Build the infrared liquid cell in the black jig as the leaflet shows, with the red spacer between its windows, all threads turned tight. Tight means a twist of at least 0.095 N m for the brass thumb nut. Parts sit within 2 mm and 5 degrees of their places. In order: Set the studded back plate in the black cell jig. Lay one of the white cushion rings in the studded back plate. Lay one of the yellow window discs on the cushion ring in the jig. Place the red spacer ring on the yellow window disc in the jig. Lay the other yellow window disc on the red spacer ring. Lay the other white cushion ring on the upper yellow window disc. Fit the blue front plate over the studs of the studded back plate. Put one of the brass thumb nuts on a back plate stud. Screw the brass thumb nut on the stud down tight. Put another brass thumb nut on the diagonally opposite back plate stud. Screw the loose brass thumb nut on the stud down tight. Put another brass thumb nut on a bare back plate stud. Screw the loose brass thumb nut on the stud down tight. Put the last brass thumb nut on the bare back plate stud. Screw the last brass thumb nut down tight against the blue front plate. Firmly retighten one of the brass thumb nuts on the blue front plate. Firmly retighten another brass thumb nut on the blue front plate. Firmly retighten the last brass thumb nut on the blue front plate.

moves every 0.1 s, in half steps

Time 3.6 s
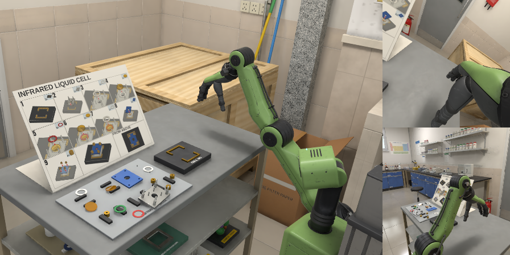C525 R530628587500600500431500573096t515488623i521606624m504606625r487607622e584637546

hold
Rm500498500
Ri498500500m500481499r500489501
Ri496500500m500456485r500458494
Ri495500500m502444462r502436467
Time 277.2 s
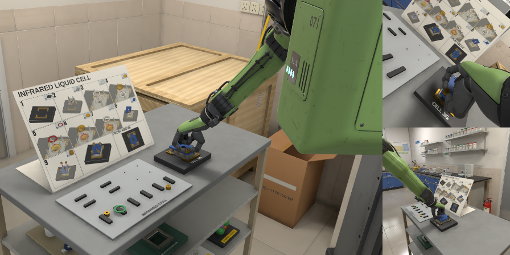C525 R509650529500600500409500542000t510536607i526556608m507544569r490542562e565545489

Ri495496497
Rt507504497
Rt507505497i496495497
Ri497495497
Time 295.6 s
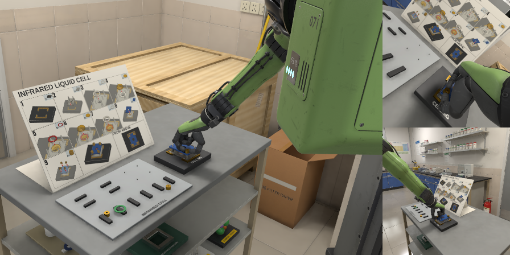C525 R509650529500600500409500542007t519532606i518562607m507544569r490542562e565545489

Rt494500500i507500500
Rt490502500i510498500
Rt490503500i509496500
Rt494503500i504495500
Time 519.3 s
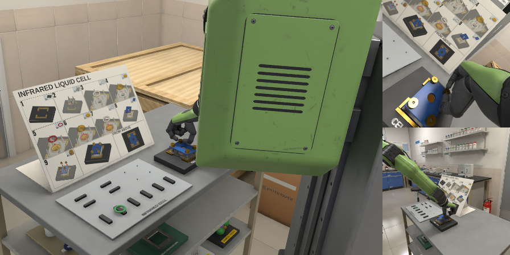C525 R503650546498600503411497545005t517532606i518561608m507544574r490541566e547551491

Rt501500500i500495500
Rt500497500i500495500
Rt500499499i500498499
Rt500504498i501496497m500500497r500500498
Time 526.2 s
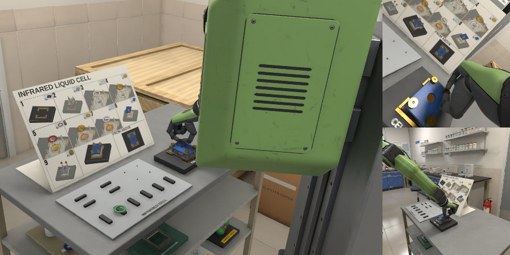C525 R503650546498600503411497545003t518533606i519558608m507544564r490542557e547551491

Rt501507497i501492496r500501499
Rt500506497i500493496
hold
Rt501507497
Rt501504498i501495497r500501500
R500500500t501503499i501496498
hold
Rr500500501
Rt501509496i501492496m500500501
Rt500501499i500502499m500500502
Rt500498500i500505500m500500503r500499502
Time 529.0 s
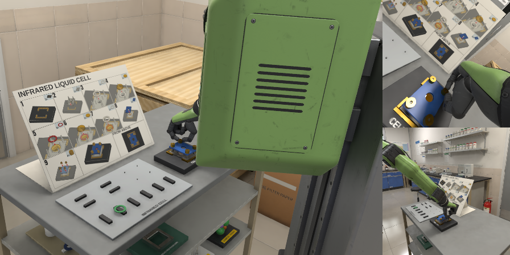C525 R503650547499600503411498545001t513535607i519558608m507545569r490542561e547550491

Rt507497500i499504500
Rt506496500i499506500
Rt501497499i500504499
Rt495499500i505501500
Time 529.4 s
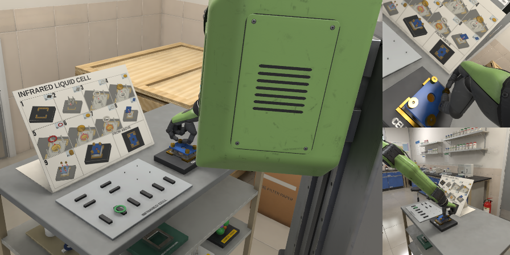C525 R503650546498600503411497545007t519532606i518563608m507545569r490542561e547551491

Rt490501500i508498500
Rt489502500i510496500
Rt493503500i506495500
Rt500506499i500493498
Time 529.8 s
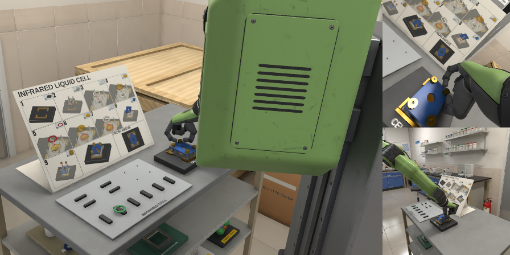C525 R503650546498600503411497545004t507533606i528559608m507545569r490542561e547551491

Rt506511497i495490496
Rt508512496i493489494
Rt508508497i494491495
Ri495491495
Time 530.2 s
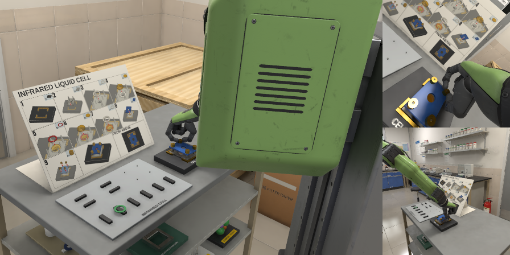C525 R503650546498600503411497545000t509537607i525557608m507545569r490542561e547550491

Rt509508496i496491495
Rt509508495
Rt510509495i497491494
Ri498491494
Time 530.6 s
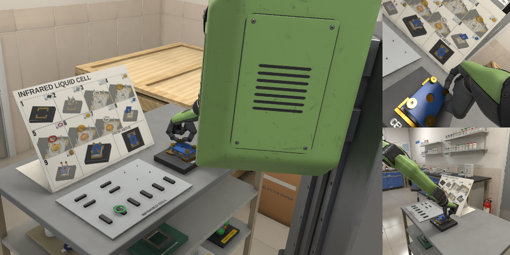C525 R503650547499600503411497545000t511536607i522557608m507545569r490542561e547550491

hold
Rt510510494
hold
Rt506497500i499503500
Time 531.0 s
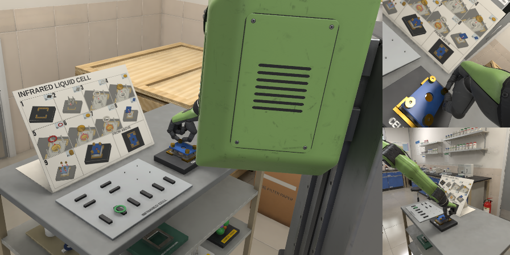C525 R503650547499600503411498545000t513536606i519557608m507545569r490542561e547550491

Rt506496500i499506500
Rt505495500
Rt499497500i503503500
Rt493500500i508499500
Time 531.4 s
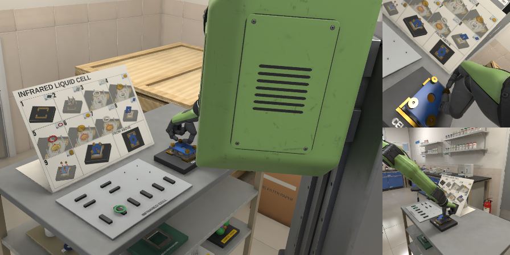C525 R503650546498600503411497545008t518531606i518563608m507545569r490542561e547551491

Rt489502501i510497500
Rt491503500i507496499
Rt497505500i502494499
Rt504509498i497491497
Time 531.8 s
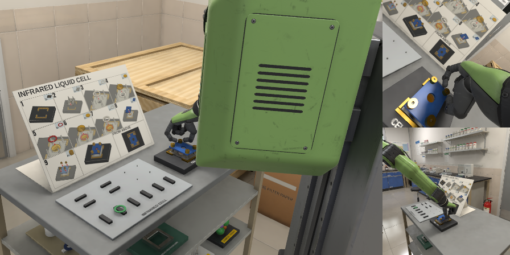C525 R503650546498600503411497545003t507534606i528559607m507545569r490542561e547551491

Rt508512496i494488495
Rt509508497
hold
Rt508508496i494492495
Rt509508495
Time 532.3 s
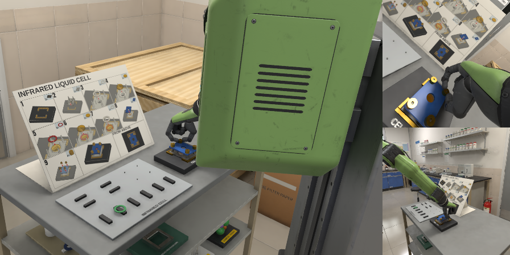C525 R503650546498600503411497545000t510537607i527555608m507545569r490542561e547550491

hold
Rt510509494
Rt510509494i497491494
hold
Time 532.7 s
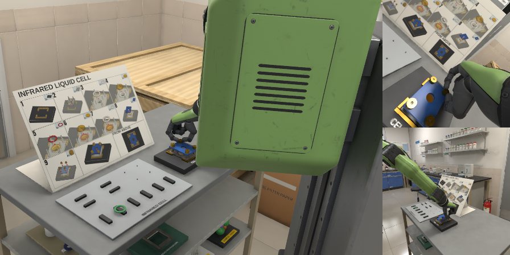C525 R503650547499600503411497545000t511536607i522557608m507545569r490542561e547550491

Rt510510494
Rt507498500i499502500
Rt506496500i499505500
Rt506495500i499506500
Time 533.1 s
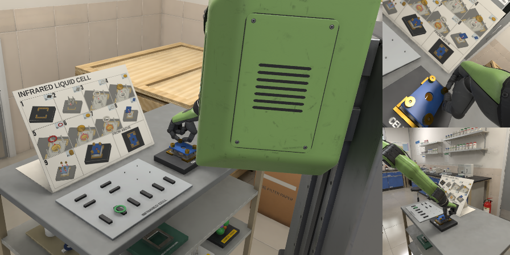C525 R503650547499600503411498545003t516534606i518559608m507545569r490542561e547550491

Rt501497500i501504500
Rt495499500i506501500
Rt490501500i510498500
Rt489502500i509496500
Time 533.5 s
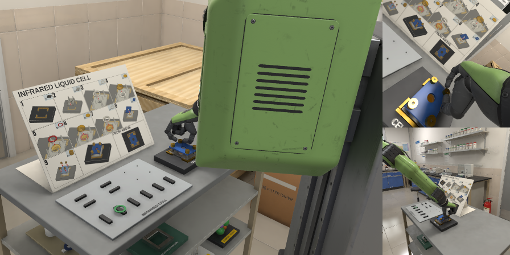C525 R503650546498600503411497545007t513531606i524563608m507545569r490542561e547551491

Rt494504500i505495499
Rt501508499i498492498
Rt507511497i494489496
Rt508511496i494489495
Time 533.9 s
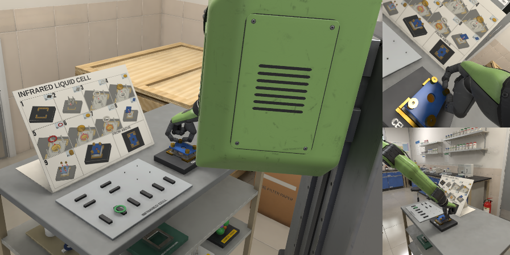C525 R503650546498600503411497545000t509537606i527556607m507545569r490542561e547551491

Rt508508497i495491496
Rt509508496
Ri494492494
Rt509508495
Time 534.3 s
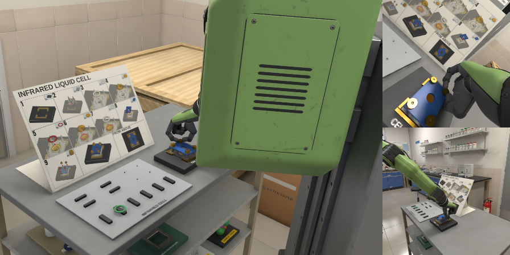C525 R503650546498600503411497545000t510536607i525556608m507545569r490542561e547550491

Rt510508495i496491494
hold
Rt511509495
hold
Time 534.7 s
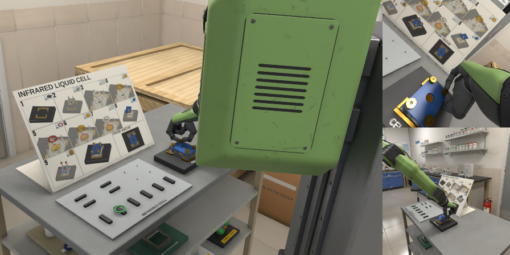C525 R503650547499600503411498545000t511536606i521557608m507545569r490542561e547550491

Ri499491495
Rt507497500i497503500
Rt508496500i498506500
Rt505495500
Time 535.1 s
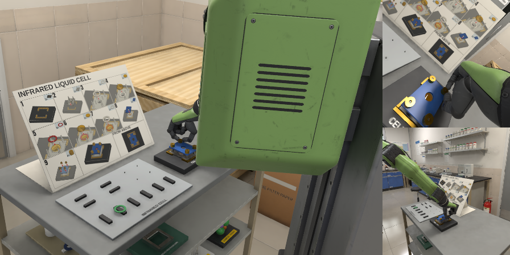C525 R503650547499600503411498545004t516533606i518560608m507545569r490542561e547550491

Rt498498500i504503500
Rt492500500i508499500
Rt489502500i510497499
Rt492503500i507496499
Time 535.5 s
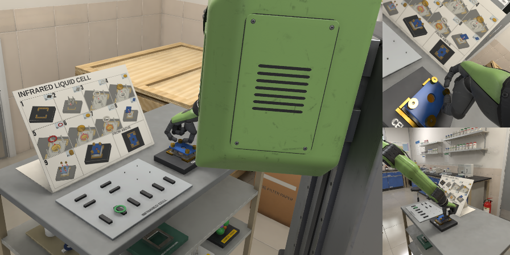C525 R503650546498600503411497545006t511532606i526561608m507545569r490542561e547551491

Rt498506499i501493498
Rt505510498i495490497
Rt508512496i493488495
Rt508508497
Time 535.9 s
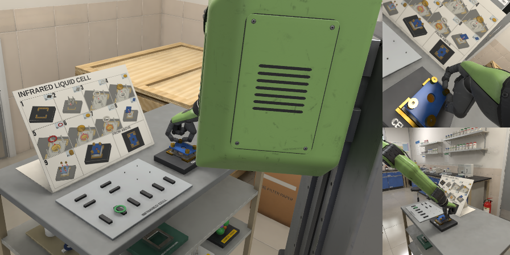C525 R503650546498600503411497545000t509537606i527556607m507545569r490542561e547551491

Ri495492495
Rt509508496
Rt509508495
Rt510508495i496491494
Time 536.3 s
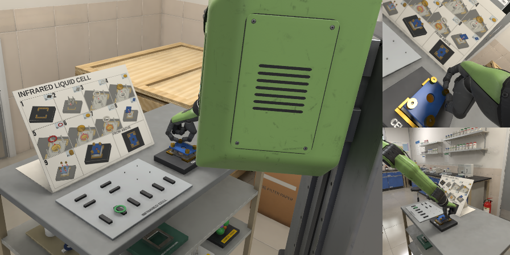C525 R503650546498600503411497545000t510536607i525556608m507545569r490542561e547550491

Rt510509495i496491494
Rt510509495
Rt510509495
Ri499491495
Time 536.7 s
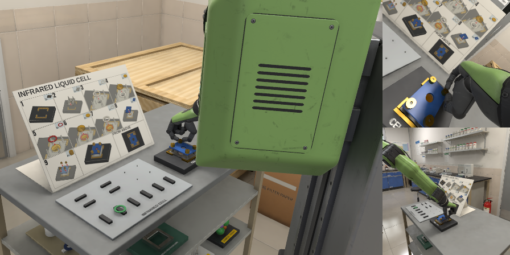C525 R503650547499600503411498545000t511536606i520557608m507545569r490542561e547550491

Rt508507496i500492496
Rt507502498i500499498
Rt506496500i499505500
Rt506495500i499506500
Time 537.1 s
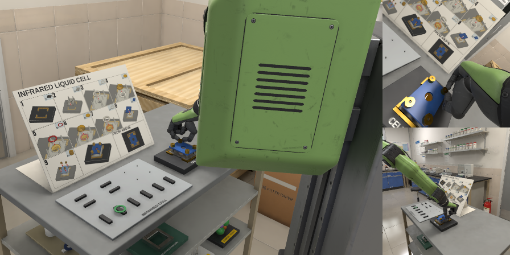C525 R503650547499600503411498545001t514535605i518558607m507545569r490542561e547550491

hold
Rt501498500i500502500
hold
hold
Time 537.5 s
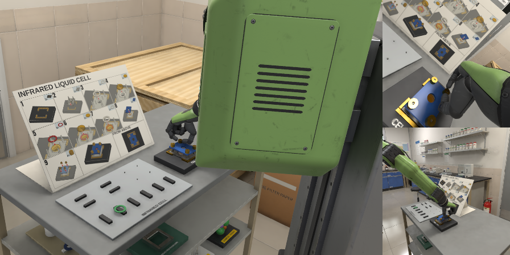C525 R503650546498600503411497545008t519531606i518563608m507545569r490542561e547551491

Rm500500501r500500501
Rt499499501i500501500m499499505r500498504
hold
Rt499505500i500495500r500498504
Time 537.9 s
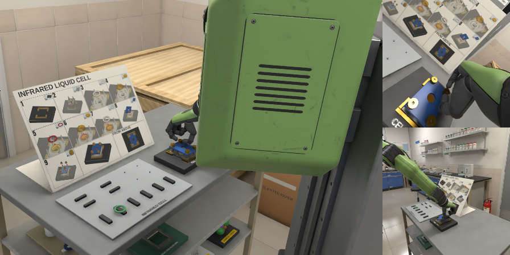C525 R503650546498600503411497545009t518530607i518564608m506544573r490541564e547551491

Ri500495500m500500501
Ri501495500r500500501
Rt500498500i500497500
Rt500504497i501494496m500500499r500500498
